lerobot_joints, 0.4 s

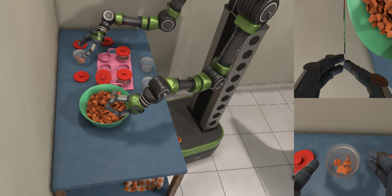R joints 15 15 82 56 -70 49, 712 -276 862, 76 0 -65, 0 -100 -1, 93, tips 0 -55 145, 12 54 147, -12 54 147. L joints 10 7 102 5 -67 -43, 698 252 960, 92 -33 -21, -4 44 -89, 0, tips 0 9 144, 12 -5 146, -12 -5 145. Torso joints 618. Base. Camera 886 945 1839, -31 -59 -75, -93 35 11
{"right_j1.pos": 15.4, "right_j2.pos": 14.7, "right_j3.pos": 81.7, "right_j4.pos": 55.5, "right_j5.pos": -70.4, "right_j6.pos": 48.7, "right_grip.pos": 73, "right_thumb_x.pos": 0.0, "right_thumb_y.pos": -55.5, "right_thumb_z.pos": 145.2, "right_index_x.pos": 11.5, "right_index_y.pos": 54.2, "right_index_z.pos": 146.8, "right_middle_x.pos": -11.5, "right_middle_y.pos": 54.1, "right_middle_z.pos": 146.8, "left_j1.pos": 9.9, "left_j2.pos": 6.9, "left_j3.pos": 102.5, "left_j4.pos": 5.1, "left_j5.pos": -66.6, "left_j6.pos": -42.7, "left_grip.pos": 0, "left_thumb_x.pos": 0.0, "left_thumb_y.pos": 8.7, "left_thumb_z.pos": 144.0, "left_index_x.pos": 11.5, "left_index_y.pos": -4.6, "left_index_z.pos": 145.5, "left_middle_x.pos": -11.5, "left_middle_y.pos": -5.4, "left_middle_z.pos": 145.5, "t1.pos": 618.1, "forward.pos": 0.0, "left.pos": 0.0, "turn_left.pos": 0.0}

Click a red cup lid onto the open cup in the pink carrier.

{"right_j1.pos": 21.3, "right_j2.pos": 12.6, "right_j3.pos": 94.7, "right_j4.pos": 48.6, "right_j5.pos": -82.9, "right_j6.pos": 79.9, "right_grip.pos": 45, "right_thumb_x.pos": 0.0, "right_thumb_y.pos": -34.4, "right_thumb_z.pos": 145.3, "right_index_x.pos": 11.5, "right_index_y.pos": 34.7, "right_index_z.pos": 146.8, "right_middle_x.pos": -11.5, "right_middle_y.pos": 34.5, "right_middle_z.pos": 146.8, "left_j1.pos": 9.9, "left_j2.pos": 7.0, "left_j3.pos": 102.4, "left_j4.pos": 5.1, "left_j5.pos": -66.8, "left_j6.pos": -42.7, "left_grip.pos": 0, "left_thumb_x.pos": 0.0, "left_thumb_y.pos": -15.9, "left_thumb_z.pos": 129.9, "left_index_x.pos": 11.5, "left_index_y.pos": 17.3, "left_index_z.pos": 132.0, "left_middle_x.pos": -11.5, "left_middle_y.pos": 17.9, "left_middle_z.pos": 131.7, "t1.pos": 618.0, "forward.pos": 0.0, "left.pos": 0.0, "turn_left.pos": 0.0}
